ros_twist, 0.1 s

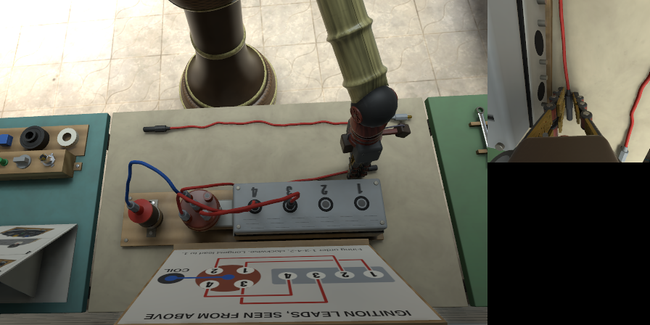R 854 175 24, 14 5 -99, -97 18 -13, 17. Camera 1055 -133 882, -34 4 -94, 31 95 -7

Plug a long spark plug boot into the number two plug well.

twist: {linear: {x: -0.025, y: -0.002, z: 0.060}, angular: {x: -0.01, y: -0.03, z: 0.04}}
gripper: {position: 0.000}
